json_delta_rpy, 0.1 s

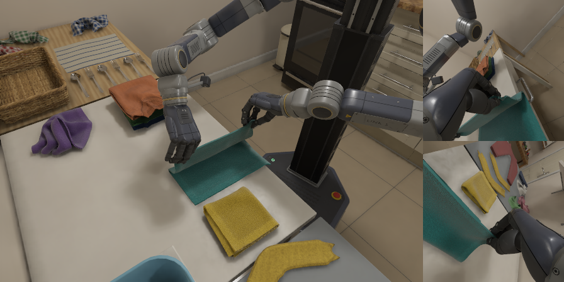R 604 -156 886, 32 -10 -94, 25 97 -2, 0, tips 17 42 124, 22 54 127, 4 45 125, -13 47 121, -28 49 110. L 369 -96 883, 23 -34 -91, 25 93 -29, 0, tips 14 -39 125, 22 -51 126, 3 -48 126, -13 -47 122, -27 -49 110. Base. Camera 905 205 1415, -53 -46 -71, -65 76 0

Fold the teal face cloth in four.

{"right": {"position": {"x": 2.8, "y": 7.4, "z": -5.4}, "rotation": {"roll": -2.1, "pitch": 0.4, "yaw": 0.0}}, "left": {"position": {"x": 2.4, "y": 8.4, "z": -6.1}, "rotation": {"roll": -1.2, "pitch": 0.4, "yaw": 0.0}}}
